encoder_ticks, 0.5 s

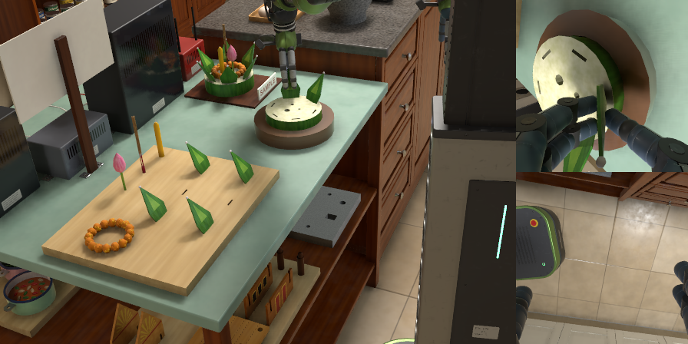R joints -28 45 36 19 -116 31, 563 71 188, 0 0 -100, 100 0 0, 126, tips 0 -75 146, 12 74 147, -12 74 147. L joints 30 34 40 6 -67 158, 515 480 98, -51 -13 -85, 84 11 -53, 3, tips 0 10 145, 12 -11 146, -12 -9 147. Torso joints 804. Base. Camera -1114 174 896, 81 21 -55, 20 -98 -7
1731,2559,2452,2269,732,2397,126,0,-75,146,12,74,147,-12,74,147,2387,2437,2503,2119,1281,3844,3,0,10,145,12,-11,146,-12,-9,147,804,0,0,2048

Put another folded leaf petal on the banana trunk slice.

1731,2559,2454,2269,731,2398,126,0,-75,146,12,74,147,-12,74,147,2388,2436,2503,2119,1282,3843,15,0,17,145,12,-18,147,-12,-17,147,804,0,0,2048
